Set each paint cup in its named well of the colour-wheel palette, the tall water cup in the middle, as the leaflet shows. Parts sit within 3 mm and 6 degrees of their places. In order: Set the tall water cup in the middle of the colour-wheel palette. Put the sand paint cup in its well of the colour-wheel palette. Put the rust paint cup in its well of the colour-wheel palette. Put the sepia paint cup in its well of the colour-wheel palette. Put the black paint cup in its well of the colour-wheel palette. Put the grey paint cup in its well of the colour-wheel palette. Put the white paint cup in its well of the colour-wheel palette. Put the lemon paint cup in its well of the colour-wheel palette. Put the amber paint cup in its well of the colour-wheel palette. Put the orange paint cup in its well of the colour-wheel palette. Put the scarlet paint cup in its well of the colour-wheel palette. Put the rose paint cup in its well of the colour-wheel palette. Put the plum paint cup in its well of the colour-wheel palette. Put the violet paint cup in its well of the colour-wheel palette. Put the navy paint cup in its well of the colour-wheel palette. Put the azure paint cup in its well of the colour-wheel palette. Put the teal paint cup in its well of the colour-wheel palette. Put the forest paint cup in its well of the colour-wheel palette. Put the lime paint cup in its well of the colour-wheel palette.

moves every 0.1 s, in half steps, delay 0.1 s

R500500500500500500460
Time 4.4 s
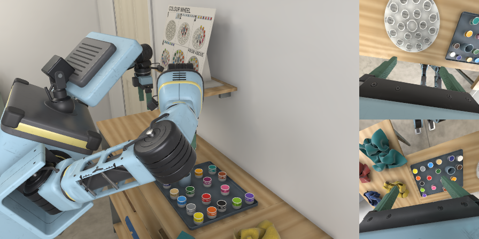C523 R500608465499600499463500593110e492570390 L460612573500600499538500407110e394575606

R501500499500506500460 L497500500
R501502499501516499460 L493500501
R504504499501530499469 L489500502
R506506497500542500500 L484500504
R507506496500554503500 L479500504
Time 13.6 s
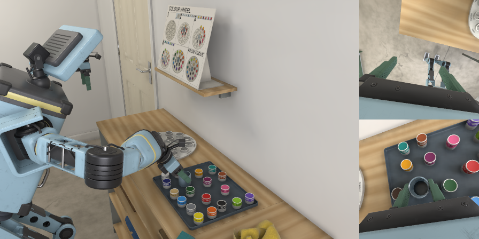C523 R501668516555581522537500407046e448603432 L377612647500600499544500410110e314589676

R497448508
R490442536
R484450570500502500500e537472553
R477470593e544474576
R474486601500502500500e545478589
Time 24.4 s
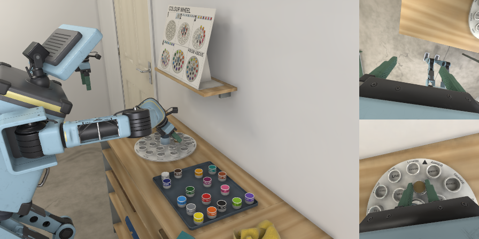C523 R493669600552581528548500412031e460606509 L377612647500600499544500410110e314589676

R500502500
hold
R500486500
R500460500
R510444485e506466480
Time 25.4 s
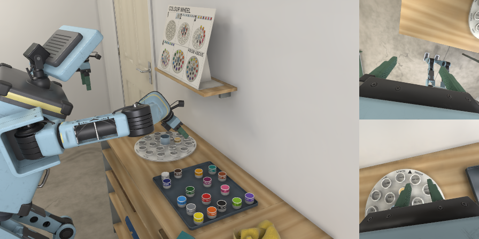C523 R502656584552581527546500411042e463598495 L377612647500600499544500410110e314589676

R551502414500504500500
R549506412
R549502412500504500500
R548504414500504500500
R548504414500504500500e492500439
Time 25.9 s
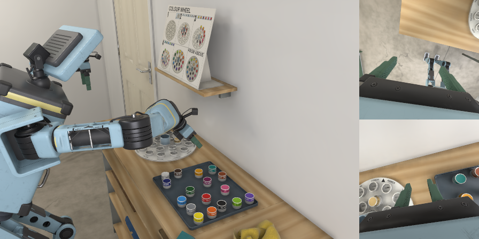C523 R516657560553581525542500409042e464598475 L377612647500600499544500410110e314589676

R549504412500504500500
R551502414500504500500
R549506412499504501500
R548506414500504500500
R549512412500504500500e486508456
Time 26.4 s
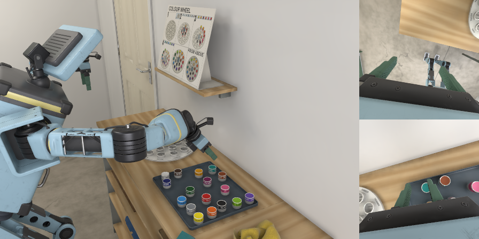C523 R529658536554581523539500408042e461600459 L377612647500600499544500410110e314589676

R542520425500504500500e488506467
R531526449
R518526469
R506512489
hold
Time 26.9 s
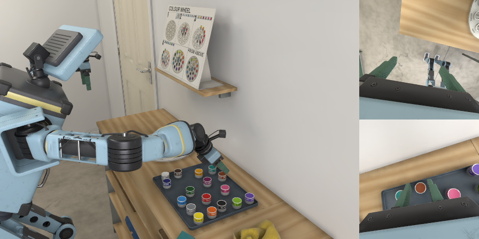C523 R538664521554581522537500407042e459603451 L377612647500600499544500410110e314589676

hold
R500516503
R500532503
R500532503
R500524500
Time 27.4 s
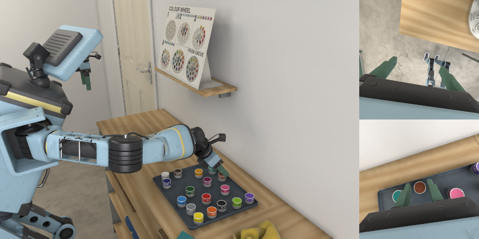C523 R538668521554581522537500407042e459604451 L377612647500600499544500410110e314589676

R500512500
hold
hold
R500500500500500500460
R500500500500500500460
R500500500500500500460
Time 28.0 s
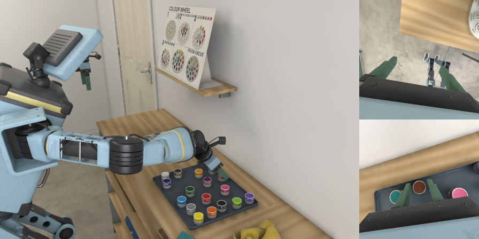C523 R538670521554581522537500407040e459606452 L377612647500600499544500410110e314589676

hold
R499488501
R497464506
R482448522500496500500
R462450547500494500500e503472509
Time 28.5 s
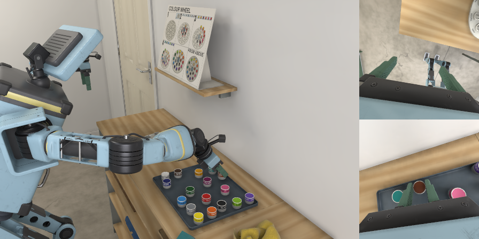C523 R538667522554581522537500407031e459604451 L377612647500600499544500410110e314589676

R448462568500492500500e504472516
R441478577500490500500
R440492579500490500500
R440498579500490500500
R440500579500490500500
